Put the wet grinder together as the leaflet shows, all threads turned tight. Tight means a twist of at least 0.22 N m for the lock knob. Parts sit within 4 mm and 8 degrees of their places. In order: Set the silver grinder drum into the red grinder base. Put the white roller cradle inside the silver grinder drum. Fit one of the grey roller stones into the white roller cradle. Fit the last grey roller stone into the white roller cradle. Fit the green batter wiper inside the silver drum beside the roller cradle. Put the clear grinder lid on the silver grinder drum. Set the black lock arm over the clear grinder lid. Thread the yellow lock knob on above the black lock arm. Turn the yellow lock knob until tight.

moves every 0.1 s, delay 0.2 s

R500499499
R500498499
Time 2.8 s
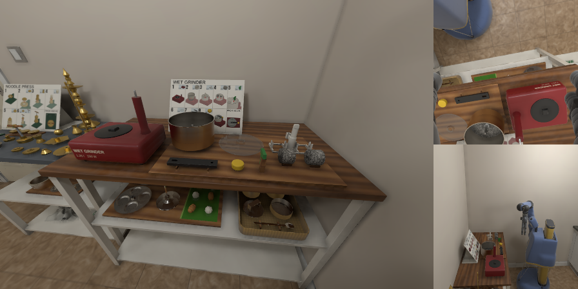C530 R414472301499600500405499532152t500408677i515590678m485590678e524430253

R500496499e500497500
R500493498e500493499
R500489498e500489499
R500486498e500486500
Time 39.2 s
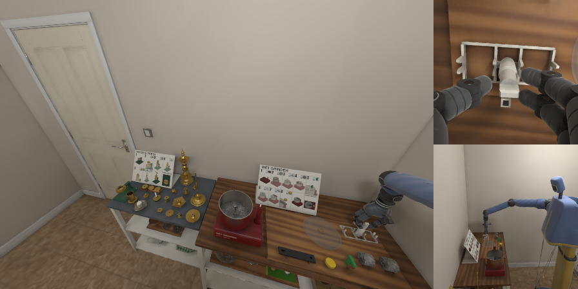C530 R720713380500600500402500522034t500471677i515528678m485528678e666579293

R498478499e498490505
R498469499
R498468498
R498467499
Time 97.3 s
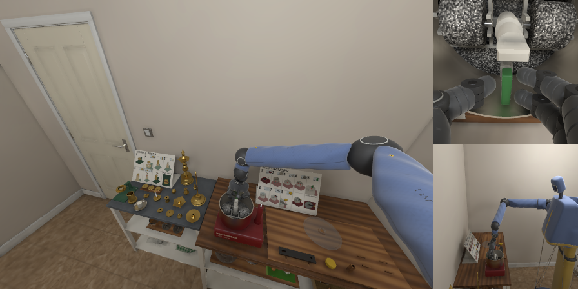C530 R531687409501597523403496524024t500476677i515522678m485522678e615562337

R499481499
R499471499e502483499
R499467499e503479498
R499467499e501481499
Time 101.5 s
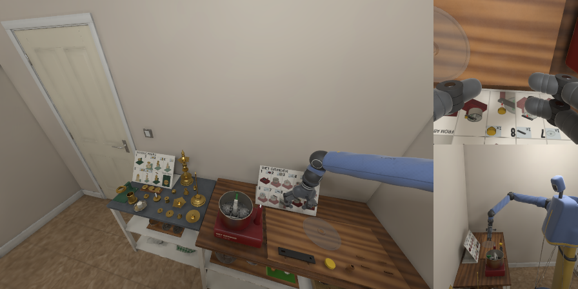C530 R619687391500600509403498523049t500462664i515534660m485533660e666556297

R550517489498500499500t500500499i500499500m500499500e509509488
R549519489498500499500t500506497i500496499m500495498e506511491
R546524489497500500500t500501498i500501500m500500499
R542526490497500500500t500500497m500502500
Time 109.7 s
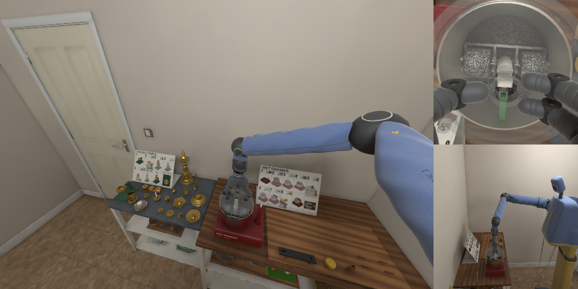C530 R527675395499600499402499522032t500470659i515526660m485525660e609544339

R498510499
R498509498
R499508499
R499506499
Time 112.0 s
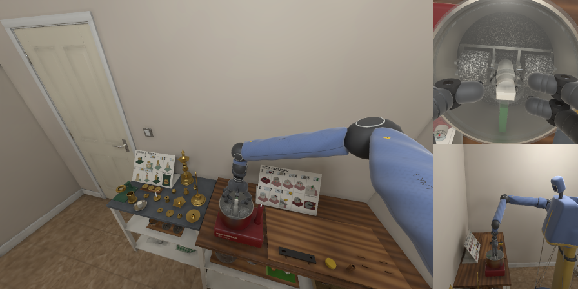C530 R527681395499600499402499522046t500465659i515533660m485533660e608547339

R514460492500491500500
R524468485499486500500
R535483480499482500500e530480481
R541499477500481500500e532488480
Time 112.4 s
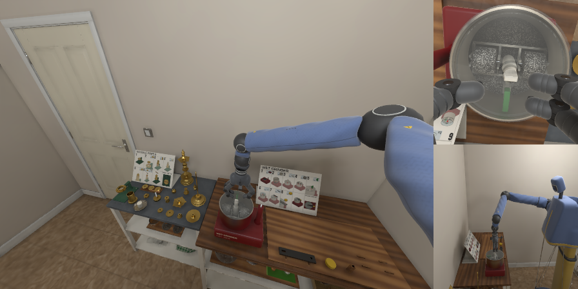C530 R530666393499600500401499517046t500465659i515533660m485533660e613537336

R541508476500481500500e533495480
R540514476499481500500e531500481
R538518477499481500500
R538522478500481500500
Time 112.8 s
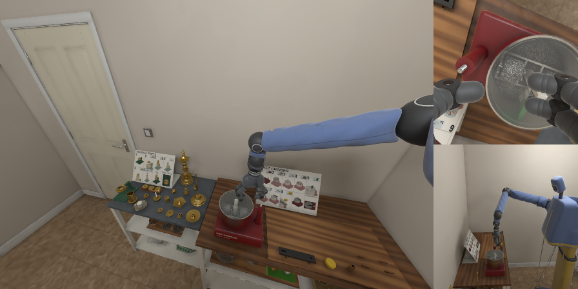C530 R546664385499600500400499490046t500465659i515533660m485533660e626531328

R537523478500480500500
R537524478500480500500e526508482
R536524478500481500500e523507483
R536525478500481500500e524509482
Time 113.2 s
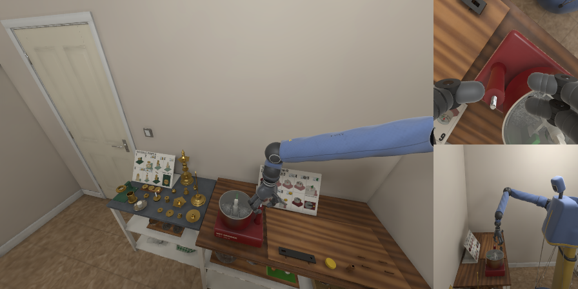C530 R563673376499600499407499463046t500465659i515533660m485533660e639533320

R535525479500481500500e529521479
R535525479500481500500e533530475
R536526479501481500500e536540470
R536526479501481500500e534536469
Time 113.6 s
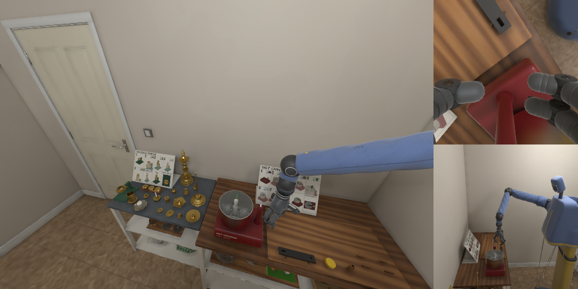C530 R578684368499600499421499438046t500465659i515533660m485533660e649537312

R535525478500481500500e532536468
R535525479500481499500e527528470
R535527479501481499500e523524471
R533528480501481500500e523527470
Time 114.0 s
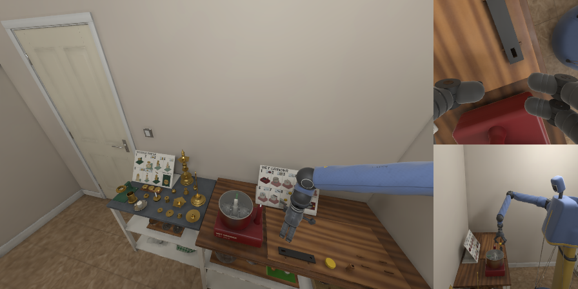C530 R593695359499600500441499419046t500465659i515533660m485533660e663552300

R530529482500481500500
R525531484500484500500
R517529489501488500500e508522486
R509522493501493500500e506524488
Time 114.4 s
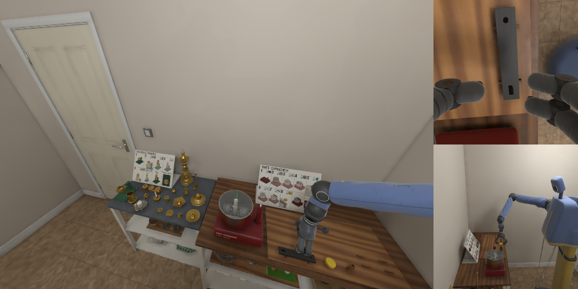C530 R607705352500600500463500407046t500465659i515533660m485533660e672561289

R502510497e504515492
R499501499
hold
hold
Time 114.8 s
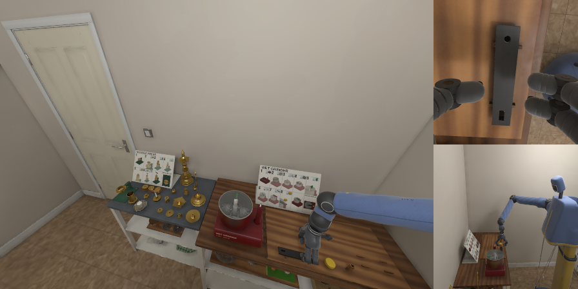C530 R613717349499600500477500403046t500465659i515533660m485533660e674569284

hold
hold
R500498500
hold
hold
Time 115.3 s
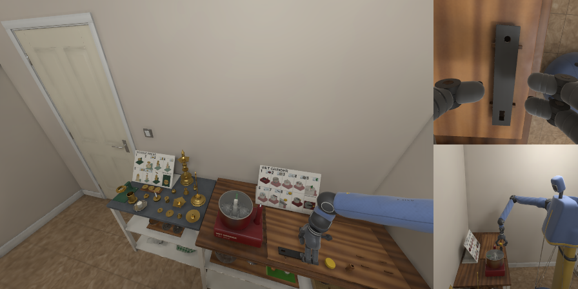C530 R613717349500600500477500403046t500465659i515533660m485533660e674569284

hold
R497512500
R496524500
R497531499499500499500
R498528500
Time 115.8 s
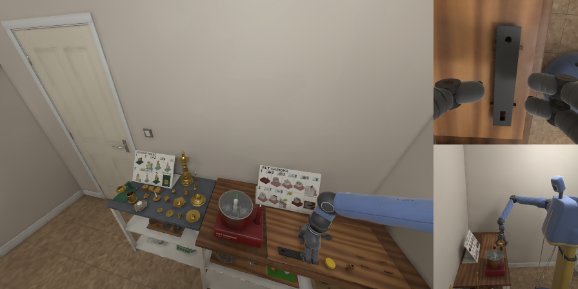C530 R613719349500600500477500403046t500465659i515533660m485533660e674570285

R498523500
R499517499
R498512499e497508503
R498510499e497507503
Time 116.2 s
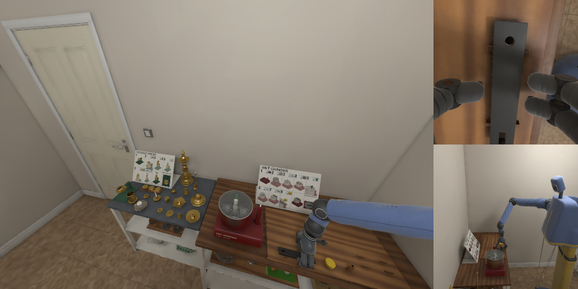C530 R613731349500600499477499403046t500465659i515533660m485533660e671578288

R499505499e498504502
R499501499
hold
hold
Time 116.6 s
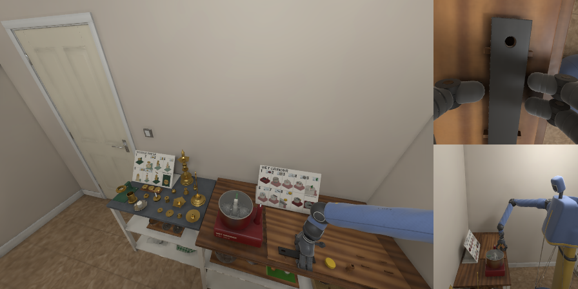C530 R613736349500600499477499403046t500465659i515533660m485533660e670580289

Rt500503500i500496500m500496500
Rt500504500i500495500m500495500
Rt500503500i500495500m500495500
Rt500506500i500495500m500495500
Ri500495500m500495500
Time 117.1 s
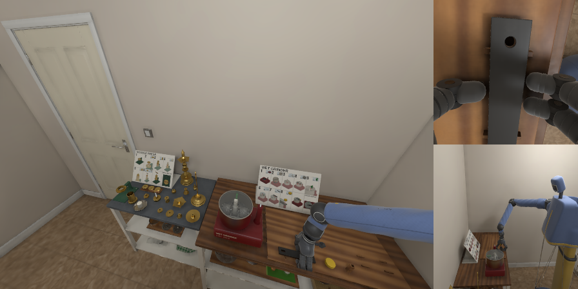C530 R613736349500600499477500403043t500466659i515531660m485532660e670580289

Ri500495500m500495500
Rt500500499i500499499m500499499
Rt500503497i500497498m500497498
Rt500507496i500494497m500495497
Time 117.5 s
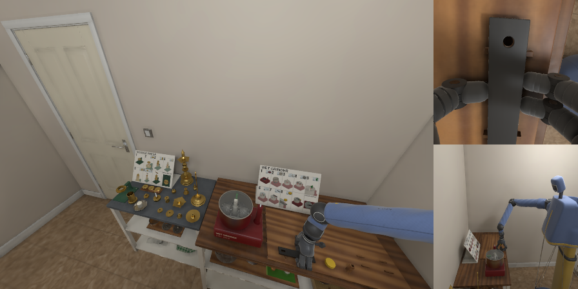C530 R613736349500600500477500403033t500471659i515526661m485526660e670580289

Rt500508496m500494497
R499497499t500509497i500492498m500493498
R499490499
R498481500m500493498
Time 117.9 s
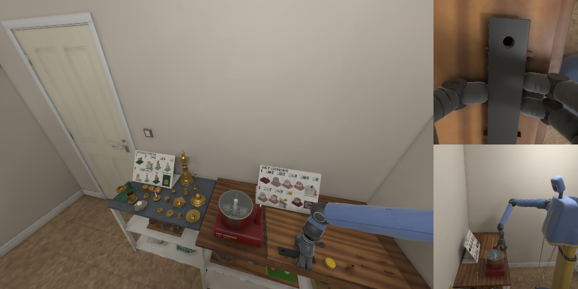C530 R613736349500600499477500403031t500472658i515525659m485526659e670580289

R495470502i500492497
R490463504
R482457509500501500500
R475455512e494478512
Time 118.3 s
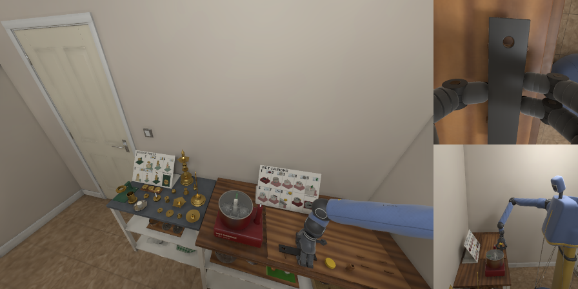C530 R612727349500600500477500403031t500472658i515525660m485525660e671576288

R470454515e488475520
R466455516
R464457517
R464457518
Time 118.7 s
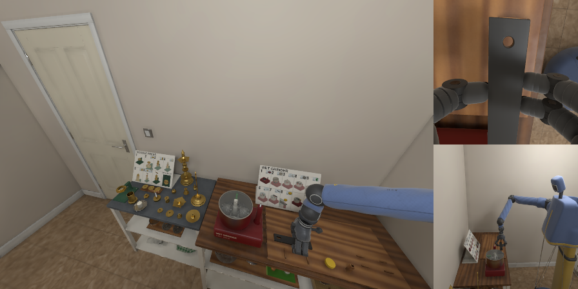C530 R602709355500600500476500403031t500472658i515525660m485525660e669566292

R463459518
R462460517e478480525
R462460518e478478524
R462460519e476479524
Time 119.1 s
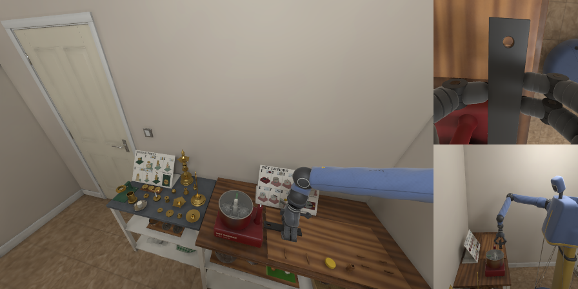C530 R587692362500600500476500403031t500472658i515525660m485525660e662558301

R461461519e474481524
R461463519
R459463520500501500500
R458468520e465475526
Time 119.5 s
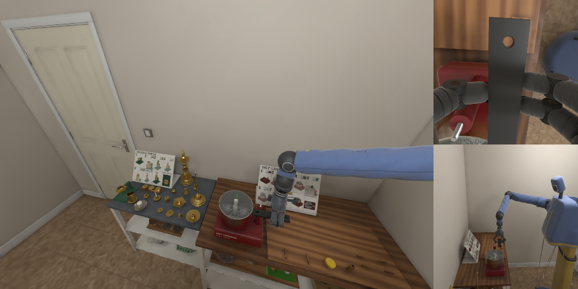C530 R571676369500600500476500403031t500472658i515525660m485525660e652549311

R456476521e458470528
R459486520e462482525
R470504513e473502519
R483518507e486514512
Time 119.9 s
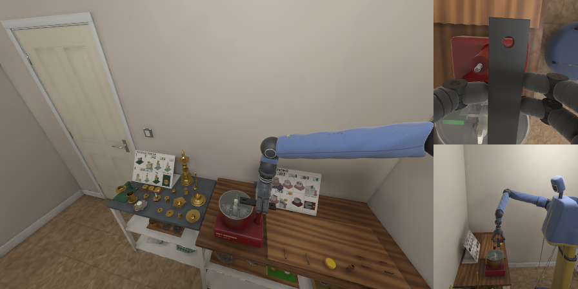C530 R554665378500600499476500403031t500472658i515525660m485525660e638538322

R494517502e495515506
hold
R499498499
hold
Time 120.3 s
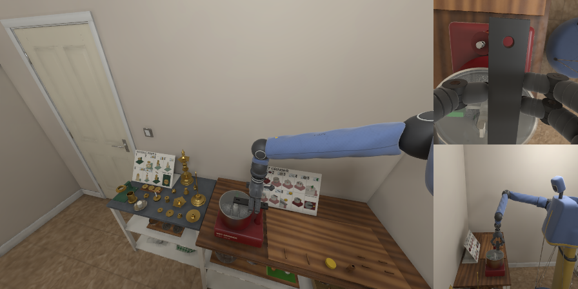C530 R548670381500600499476499403031t500472658i515525660m485525660e630540327

hold
hold
hold
hold
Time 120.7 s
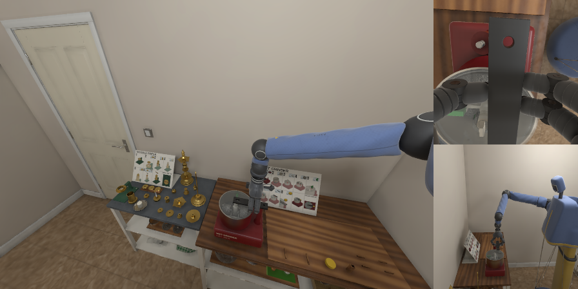C530 R548670381500600499476499403031t500472658i515525660m485525660e630540328

R498499499
hold
hold
hold
R499500509
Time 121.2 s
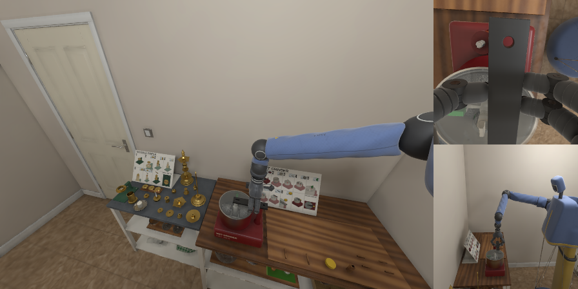C530 R548670381500600499476499403031t500472658i515525660m485525660e630540328

R500503518
R499506520
R499508516
R499509509
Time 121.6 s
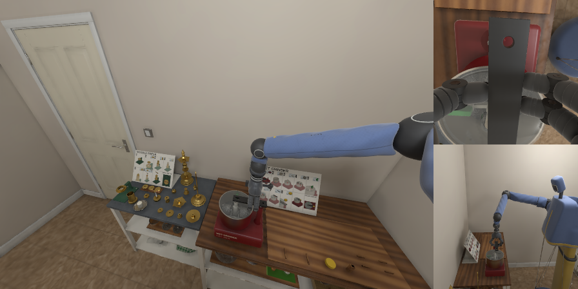C530 R548671386500600499476499403031t500472658i515525660m485525660e628541329

R499509503
R499508500
R498507499
R498508499
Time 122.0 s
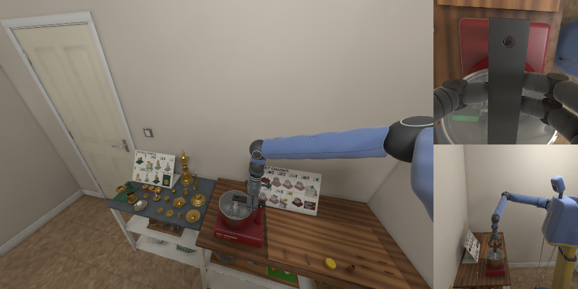C530 R548675389500600499476499403031t500472658i515525660m485525660e626544330

R498509499
R499509499
R499508499
Rt500508498i500492496m500492497
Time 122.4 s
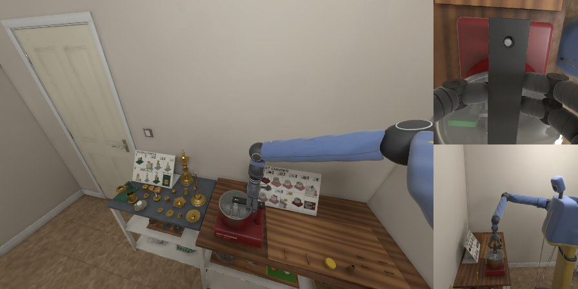C530 R548680389500600499476499403031t500472658i515525660m485525660e626547331

hold
hold
hold
Rt500506498i500494498m500495498
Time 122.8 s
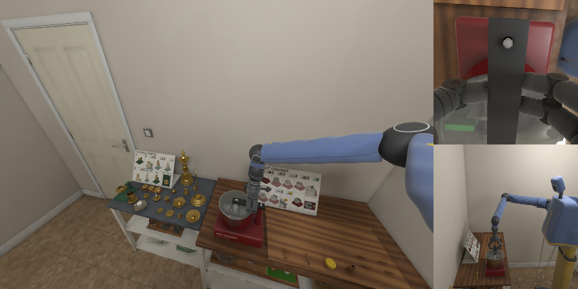C530 R548681389500600499476499403031t500471659i515525659m485525660e626549331

Rt500502499i500498499m500498499
Rt500499500i500501500m500501500
Rt500498500i500502500m500502500
Rt500497500i500503500m500503500
Rt500496500i500504500m500504500
Rt500494500i500508500m500508500
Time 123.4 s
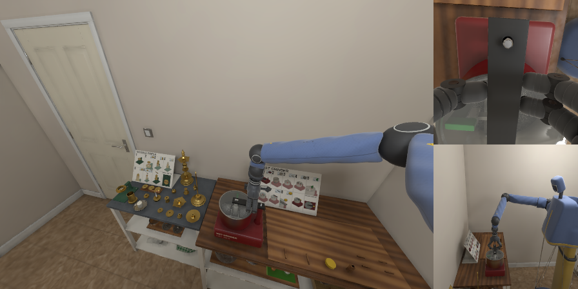C530 R548681389500600499476499403034t500470659i515526660m485526660e626548331

Rt500496500
hold
hold
hold
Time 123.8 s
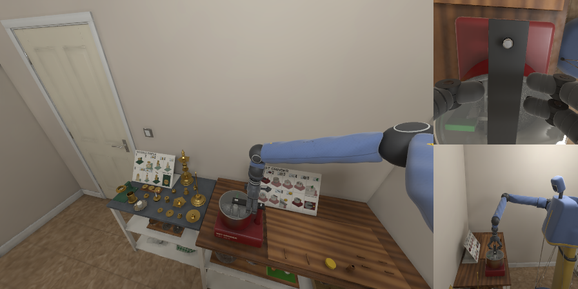C530 R548681389500600499476499403046t500464659i515533660m485533660e626548331

hold
R498497499
R498489499
R500480499
R506472496500499500500e510483492
R514471491500498500500e516479487
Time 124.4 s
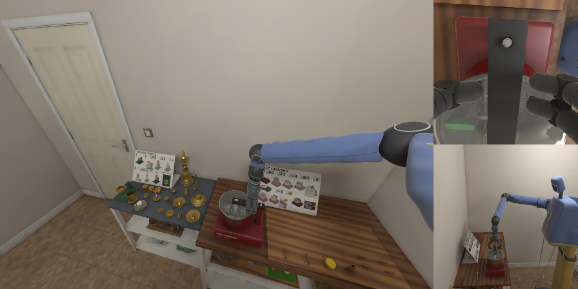C530 R548680389500600499476499403049t500464659i515535660m485535660e626548331

R529479484500496500500e528483479
R542492478500494500500e537493473
R549504475499493500500e539499471
R550511474499493500500e538503470
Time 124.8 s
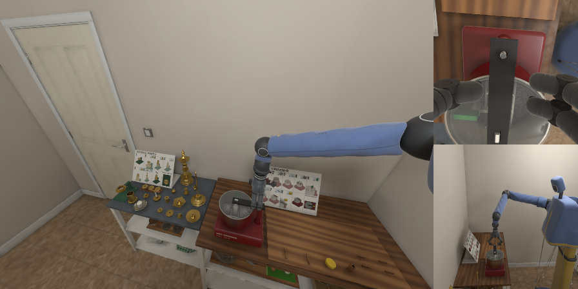C530 R555669386500600500479500402049t500464659i515535660m485535660e633539325

R548514475499493500500e536506470
R547516475500493500500e536507468
R546517475500493500500e532506469
R546517474500493500500
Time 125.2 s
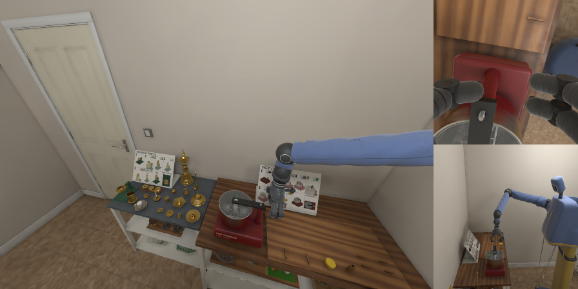C530 R575673376500600500489500401049t500464659i515535660m485535660e649539313

R547517475500494500500
R547517475500494500500
R547518475500493500500
R546518476500493500500e528522463
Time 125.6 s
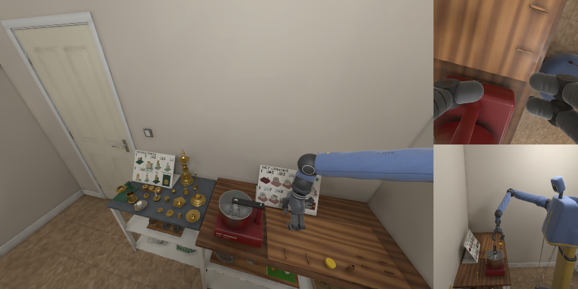C530 R596681366499600500499500400049t500464659i515535660m485535660e663542299

R546519476500493499500e527524462
R546520476500493499500e524518463
R545521476500493500500e522522462
R543523477500493500500e522527460
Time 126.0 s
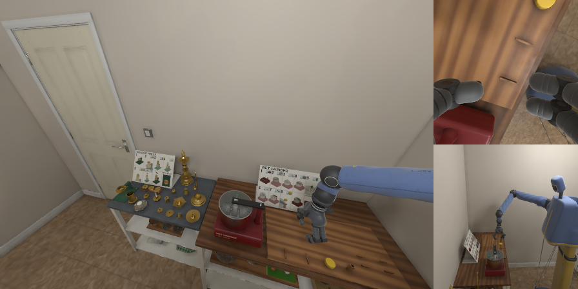C530 R616690357499600500509500400049t500464659i515535660m485535660e674549284

R543527477500493500500
R541529478501493499500
R536533481501494499500e510524475
R529535484500494500500e508529478
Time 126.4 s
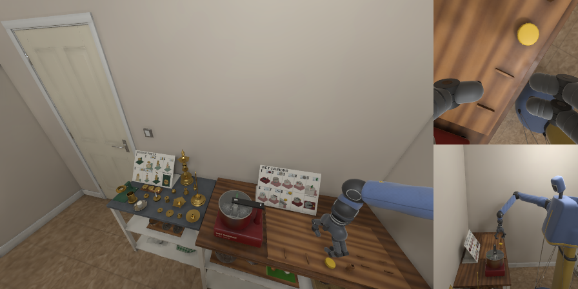C530 R635700347499600499519500402049t500464659i515535660m485535660e683558269

R520534489500496500500
R510530493
R503516497501499499500
R500505499
